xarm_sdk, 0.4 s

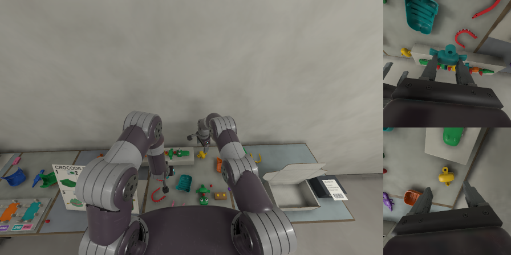R 573 -96 120, 1 0 -100, 90 43 1, 75. L 393 120 163, 44 -2 -90, 3 100 -1, 44. Base. Head -2 49. Camera 22 -3 959, 65 -3 -76, -4 -100 0
right.set_servo_cartesian([573.4, -95.9, 120.0, 179.5, 0.5, 115.8])
right.set_gripper_position(680)
left.set_servo_cartesian([392.9, 120.0, 162.6, -179.6, 26.0, 178.3])
left.set_gripper_position(400)
base.move(0.0, 0.0, 0.0)
head.move(-2.2, 49.2)

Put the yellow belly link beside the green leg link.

right.set_servo_cartesian([573.5, -95.7, 83.5, 179.5, 0.5, 115.8])
left.set_servo_cartesian([393.0, 120.1, 126.2, -179.6, 26.0, 178.3])
left.set_gripper_position(312)
